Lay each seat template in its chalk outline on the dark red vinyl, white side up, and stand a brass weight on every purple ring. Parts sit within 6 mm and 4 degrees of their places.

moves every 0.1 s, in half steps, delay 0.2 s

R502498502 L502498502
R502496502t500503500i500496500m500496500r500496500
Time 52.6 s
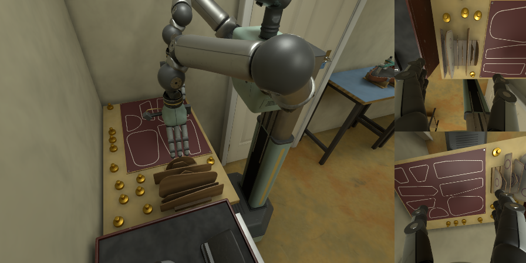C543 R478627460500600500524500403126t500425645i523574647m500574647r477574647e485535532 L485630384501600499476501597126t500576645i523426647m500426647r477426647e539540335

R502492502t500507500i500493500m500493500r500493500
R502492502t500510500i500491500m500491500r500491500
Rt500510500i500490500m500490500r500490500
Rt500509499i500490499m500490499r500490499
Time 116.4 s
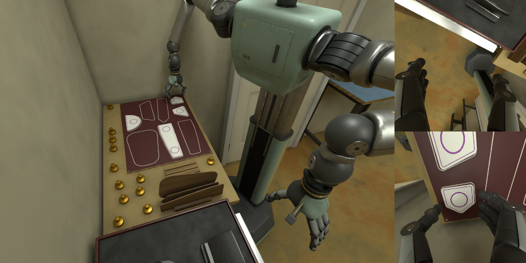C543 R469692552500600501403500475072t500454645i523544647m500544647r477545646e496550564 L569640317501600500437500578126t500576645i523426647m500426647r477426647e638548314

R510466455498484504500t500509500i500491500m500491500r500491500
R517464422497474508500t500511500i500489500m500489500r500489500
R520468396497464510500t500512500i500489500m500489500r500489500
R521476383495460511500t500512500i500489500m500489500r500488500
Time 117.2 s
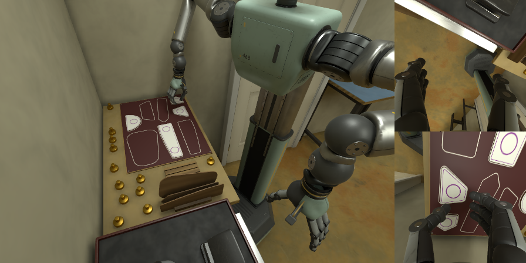C543 R475682516491599494423489438030t500475645i523523647m500522647r477523647e496549563 L569640317501600500437500578126t500576645i523426647m500426647r477426647e638548313

R523490381491460507500t500506498i500497499m500497499r500497499
R521492379491460507500t500502500i500497500m500497500r500497500
R521494379491460507500t500501500i500499500m500499500r500499500
R521496381490462505500t500503500i500499500m500499500r500499500
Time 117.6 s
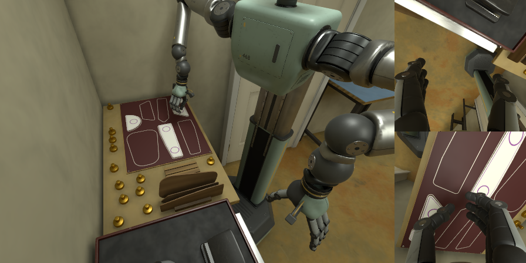C543 R479681489488598484446480418018t500482644i523517646m500517646r477517646e484557558 L569640317501600500437500578126t500576645i523426647m500426647r477426647e638548314

R523496381490462505500t500500501i500499500m500499500r500499500
R521496381488462503500t500500501i500499500m500499500r500499500
R521496383488464503500t500503499i500497499m500497499r500498499
R521498381490464503500t500502500i500499500m500499500r500499500e435554408
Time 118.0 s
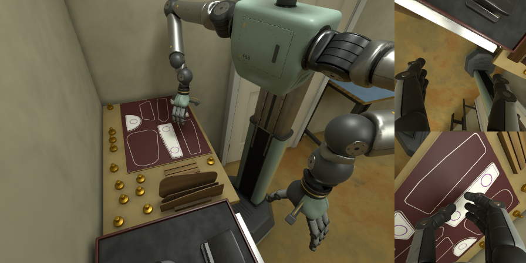C543 R483680463491596474472472408016t500482645i523516647m500516647r477516646e470570545 L569640317501600500437500578126t500576645i523426647m500426647r477426647e638548314

R521498379490464501500t500502499e436544396
R519500380490464501500t500504499i500499500m500499500r500499500
R521502381490466501500t500500501i500499500m500499500r500499500
R521502383490468499500t500502500
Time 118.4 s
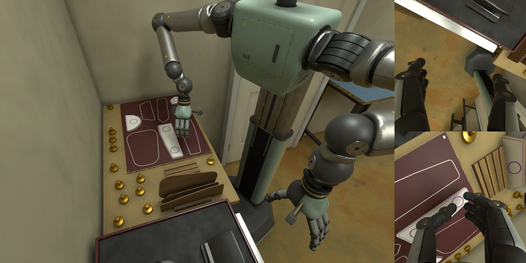C543 R487680436499594465498465406012t500485644i523515646m500515646r477515646e457581524 L569640317501600500437500578126t500576645i523426647m500426647r477426647e638548314

R521500381490468499500t500499500
R521504381492470499500t500499500e477524386
R521506381494474499500e485520383
R519508384494480499500e495520388
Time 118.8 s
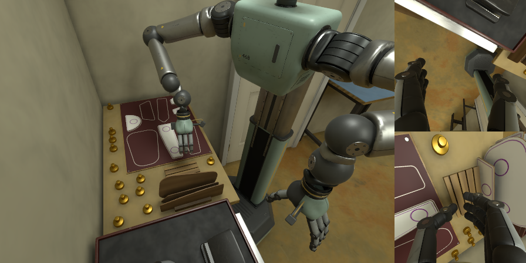C543 R491681409509591460519459411011t500485645i523514646m500514646r477515646e450588500 L569640317501600500437500578126t500576645i523426647m500426647r477426647e639548314

R518514392496486498500
R513524424498492500500
R508534459
R505542487498500500500
